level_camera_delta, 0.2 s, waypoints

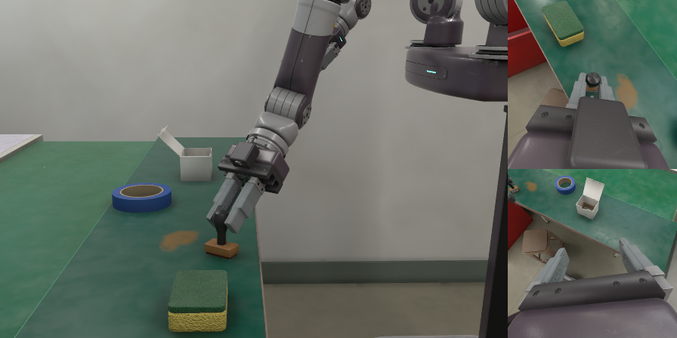R 116 94 1354, -64 67 -37, -59 -13 79, 94. L -42 279 754, -44 66 -61, -80 1 60, 25. Camera 332, 0 26 97, 100 0 0

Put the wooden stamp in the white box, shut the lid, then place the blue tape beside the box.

R500500500500500500500 L500497501502499501490
